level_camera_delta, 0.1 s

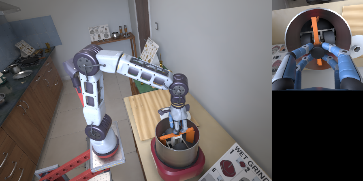R 131 601 516, 1 100 -1, -15 1 99, 22, tips 18 -19 147, 18 20 147, -18 18 147, -18 -18 147. Base. Camera 870, -7 56 82, 99 12 0

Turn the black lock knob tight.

R500500500500552500479t500524487i500463479m500464478r500535479 B500500500
